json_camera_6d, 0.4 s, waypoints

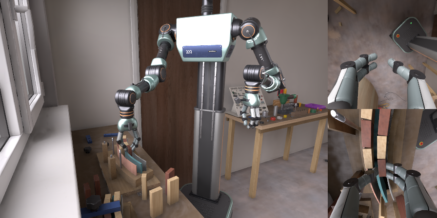R -160 177 940, 2 96 26, 89 -14 44, 11, tips 0 -14 145, 12 14 146, -12 14 146. L 392 69 946, 0 97 25, -23 -24 94, 23, tips 0 21 145, 12 -19 146, -12 -19 146. Base. Camera 1320, -1 -97 -25
{"right": {"position": [-0.160, 0.177, 0.940], "rotation": [-0.457, -0.225, 0.861, 0.889, -0.136, 0.436], "gripper": 0.011, "thumb": [0.000, -0.014, 0.145], "index": [0.012, 0.014, 0.146], "middle": [-0.012, 0.014, 0.146]}, "left": {"position": [0.392, 0.069, 0.946], "rotation": [-0.974, 0.060, -0.221, -0.229, -0.245, 0.942], "gripper": 0.023, "thumb": [0.000, 0.021, 0.145], "index": [0.012, -0.019, 0.146], "middle": [-0.012, -0.019, 0.146]}, "base": [0.000, 0.000, 0.000]}

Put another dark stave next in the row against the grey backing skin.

{"right": {"position": [-0.160, 0.178, 0.941], "rotation": [-0.464, -0.221, 0.858, 0.885, -0.146, 0.441], "gripper": 0.019, "thumb": [0.000, -0.019, 0.145], "index": [0.012, 0.018, 0.147], "middle": [-0.012, 0.018, 0.147]}, "left": {"position": [0.391, 0.069, 0.946], "rotation": [-0.973, 0.064, -0.223, -0.232, -0.238, 0.943], "gripper": 0.024, "thumb": [0.000, 0.022, 0.145], "index": [0.012, -0.019, 0.146], "middle": [-0.012, -0.019, 0.146]}, "base": [0.000, -0.001, 0.000]}
